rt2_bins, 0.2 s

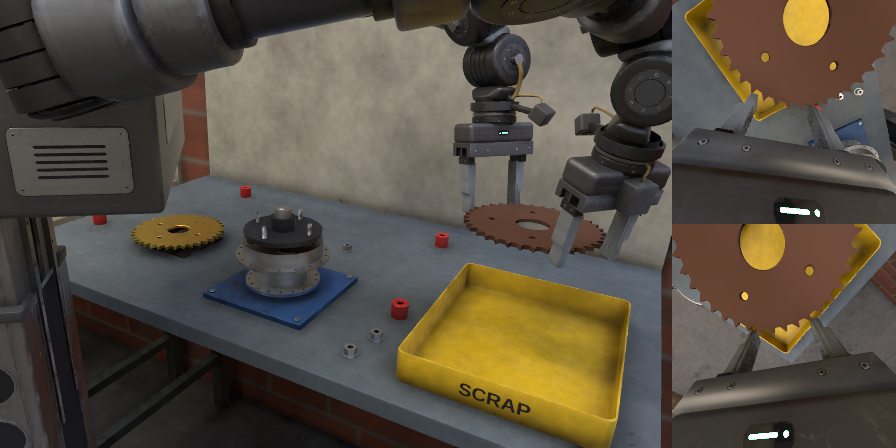R 628 -230 206, -3 18 -98, 99 16 0, 71. L 598 -37 204, 2 -18 -98, -99 -15 1, 71. Base. Camera 206 -772 471, 19 91 -36, 98 -19 3

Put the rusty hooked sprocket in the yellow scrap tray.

0 134 122 97 128 128 129 92 133 122 97 129 128 129 93 128 128 128
